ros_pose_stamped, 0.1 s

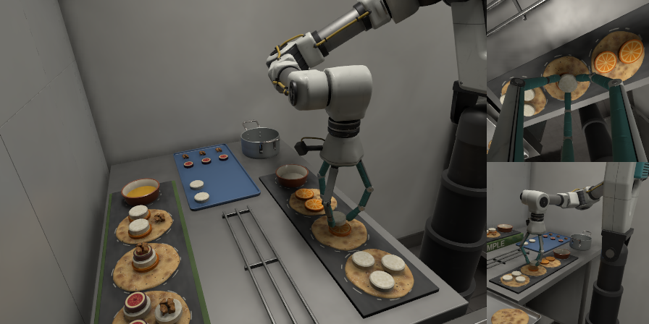R 377 -32 51, 0 -1 -100, -85 -53 0, 38, tips 0 -25 200, 22 13 199, -22 13 199. Base. Camera 757 447 499, -30 -84 -45, -93 37 -7
pose: {position: {x: 0.3768, y: -0.0320, z: 0.0511}, orientation: {x: 0.875, y: -0.485, z: 0.001, w: 0.003}}
gripper: {position: 0.0380}
thumb: {thumb_x: 0.0000, thumb_y: -0.0251, thumb_z: 0.1996}
index: {index_x: 0.0220, index_y: 0.0131, index_z: 0.1993}
middle: {middle_x: -0.0222, middle_y: 0.0127, middle_z: 0.1991}
base: {forward: 0.0000, left: 0.0000, turn_left: 0.000}

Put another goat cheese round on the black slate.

pose: {position: {x: 0.3721, y: -0.0232, z: 0.0390}, orientation: {x: 0.874, y: -0.485, z: 0.000, w: 0.002}}
gripper: {position: 0.0234}
thumb: {thumb_x: 0.0000, thumb_y: -0.0217, thumb_z: 0.1981}
index: {index_x: 0.0165, index_y: 0.0099, index_z: 0.1975}
middle: {middle_x: -0.0172, middle_y: 0.0107, middle_z: 0.1981}
base: {forward: 0.0000, left: -0.0001, turn_left: 0.000}
